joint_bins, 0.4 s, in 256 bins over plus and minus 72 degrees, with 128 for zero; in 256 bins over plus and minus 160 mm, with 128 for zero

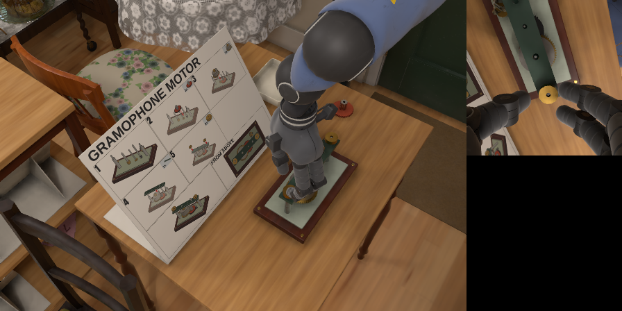R joints 128 18 -109 115 -69 29 22, 627 28 148, 0 0 -100, -96 28 0, 30, tips 0 -27 177, 15 25 178, -15 25 178. Torso joints 485. Base. Camera 361 431 882, 42 -40 -81, -73 -68 -4

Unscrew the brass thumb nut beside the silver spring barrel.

125 127 126 129 130 124 130 51 128 128 128 128 128 128 128 128 128 128 128 128 128
